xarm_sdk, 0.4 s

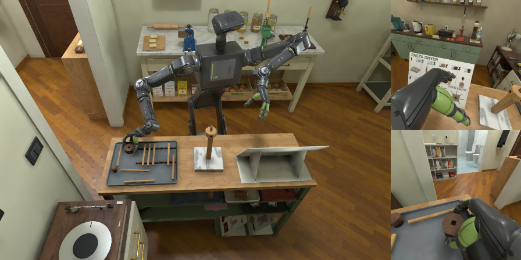R 316 -660 850, 37 -43 -82, -74 -67 1, 67, tips 15 5 124, 24 88 126, 6 88 126, -10 40 66, -22 39 60. L 465 53 1141, 21 -62 -76, -95 -31 -1, 96, tips 15 12 123, 21 -106 124, 4 -106 125, -13 -107 122, -28 -104 102. Base. Camera 1326 -527 1999, -67 19 -72, 26 97 2
right.set_servo_cartesian([316.4, -659.8, 850.5, 179.2, -34.5, -47.7])
right.set_gripper_position(597)
right.move_thumb(15.3, 5.4, 124.5)
right.move_index(23.7, 88.0, 125.5)
right.move_middle(6.4, 87.6, 125.6)
right.move_ring(-10.3, 39.9, 66.3)
right.move_little(-21.7, 38.8, 59.9)
left.set_servo_cartesian([464.8, 53.1, 1140.7, -179.5, -40.4, -72.2])
left.set_gripper_position(850)
left.move_thumb(15.0, 12.0, 123.1)
left.move_index(21.1, -105.7, 124.2)
left.move_middle(4.0, -106.2, 125.3)
left.move_ring(-12.6, -106.9, 121.5)
left.move_little(-28.2, -104.4, 102.2)
base.move(0.0, 0.0, 0.0)

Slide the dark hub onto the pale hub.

right.set_servo_cartesian([316.3, -659.7, 850.8, 179.2, -34.5, -47.7])
right.set_gripper_position(463)
right.move_thumb(15.3, 12.5, 124.5)
right.move_index(23.7, 79.2, 125.5)
right.move_middle(6.4, 78.4, 125.6)
right.move_ring(-10.3, 39.9, 66.2)
right.move_little(-21.4, 38.7, 59.9)
left.set_servo_cartesian([464.8, 53.0, 1140.8, -179.5, -40.4, -72.2])
base.move(-0.1, -0.2, 0.0)
